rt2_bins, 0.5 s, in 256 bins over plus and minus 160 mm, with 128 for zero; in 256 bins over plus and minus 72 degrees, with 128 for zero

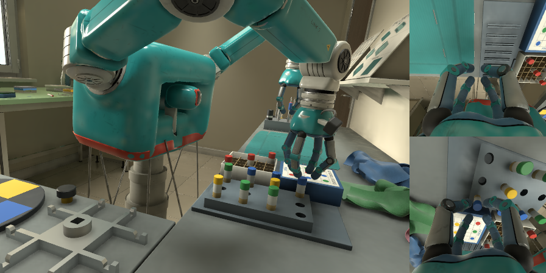R 486 -122 89, -1 0 -100, -92 38 1, 31, tips 0 -22 123, 22 0 123, 0 22 123, -22 0 123. L 395 193 177, -2 -1 -100, 81 -59 -1, 21, tips 0 17 123, 17 0 123, 0 -17 123, -17 0 123. Base. Camera 508 -655 250, -42 88 -22, 89 44 8

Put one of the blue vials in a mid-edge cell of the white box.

0 128 128 120 127 128 128 210 128 132 128 125 128 129 128 125 129 133 128 128 128 128 128 128 128 128 213 128 128 128 128 128 128 128 128 128 128 128 128 128 128 128
